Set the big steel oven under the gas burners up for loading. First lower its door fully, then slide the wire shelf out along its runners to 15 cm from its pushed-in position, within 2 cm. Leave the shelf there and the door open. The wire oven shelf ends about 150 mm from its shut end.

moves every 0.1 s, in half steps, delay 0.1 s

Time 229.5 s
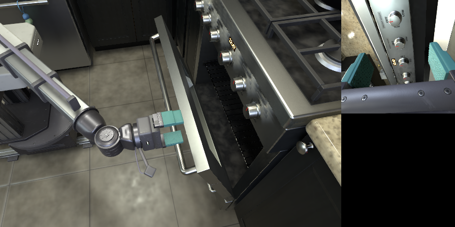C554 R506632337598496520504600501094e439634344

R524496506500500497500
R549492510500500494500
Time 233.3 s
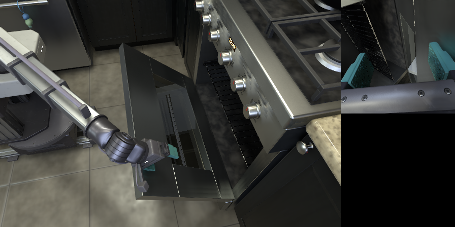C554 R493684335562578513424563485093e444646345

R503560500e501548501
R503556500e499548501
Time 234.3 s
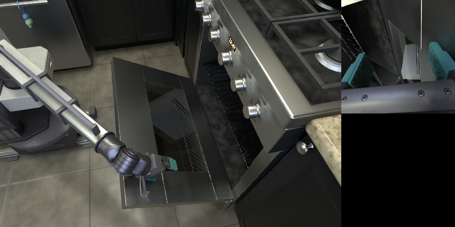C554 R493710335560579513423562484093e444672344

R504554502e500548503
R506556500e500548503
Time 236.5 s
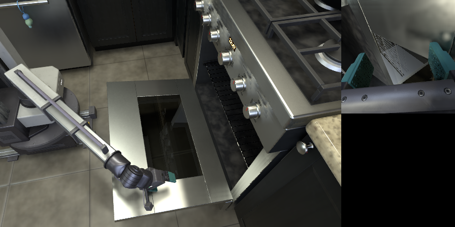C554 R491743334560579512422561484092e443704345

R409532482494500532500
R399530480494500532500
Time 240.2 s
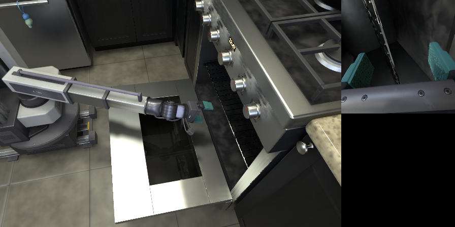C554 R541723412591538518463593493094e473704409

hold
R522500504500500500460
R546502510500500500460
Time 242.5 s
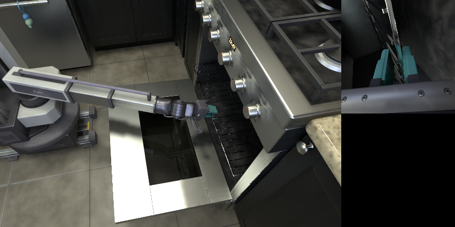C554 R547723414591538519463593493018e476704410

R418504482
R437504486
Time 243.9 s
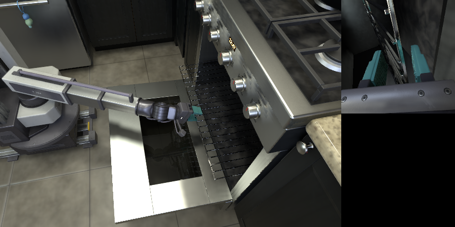C554 R532723410590538518462592493051e464704408

R485498498500500497540
R466496492500500497534
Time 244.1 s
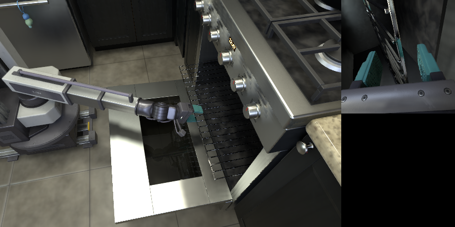C554 R531723410591538518463593493069e462704408

R438496488500500497500
R413494483500500497500
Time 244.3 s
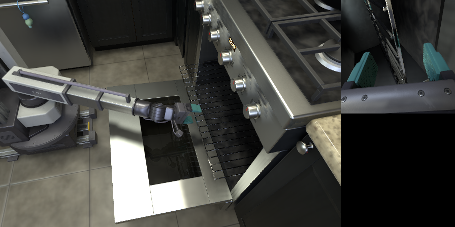C554 R525722409591537518464593493087e457704407

R401492481502500496500
R401492481502500496500
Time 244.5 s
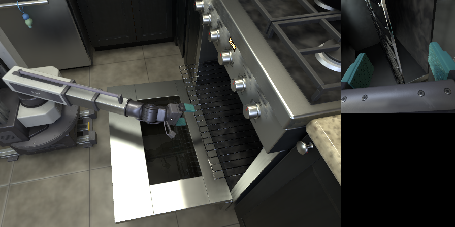C554 R513721406592535519466594493094e447704406

R419494484
R437496486500500497500
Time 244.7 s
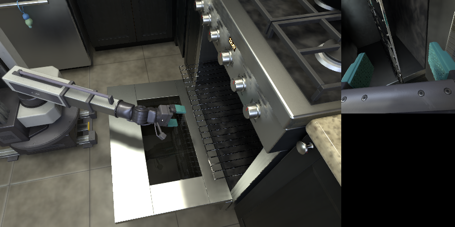C554 R506721405592534519467594493094e438704405

R465498494
hold
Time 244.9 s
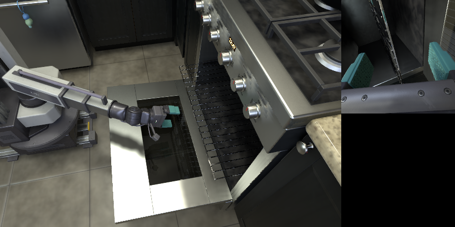C554 R502721404592533519467594493094e434704404

hold
hold
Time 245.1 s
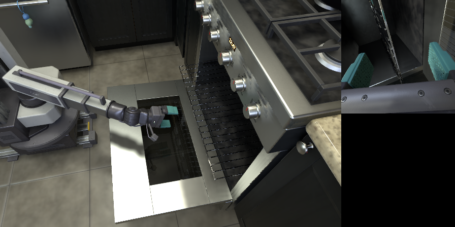C554 R502721404592533519467594493094e434704404

R500500500
hold
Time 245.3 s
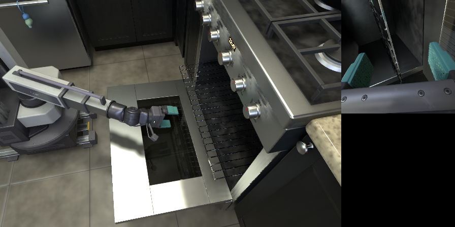C554 R502721404592533519467594493094e434704404

hold
hold
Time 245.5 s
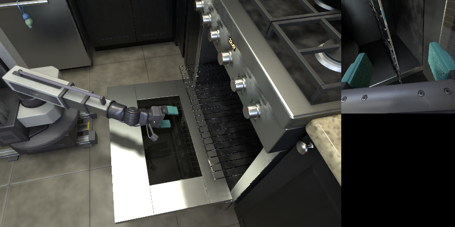C554 R502721404592533519467594493094e434704404

hold
hold
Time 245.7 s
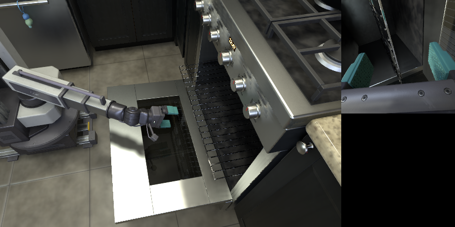C554 R502721404592533519467594493094e434704404

done
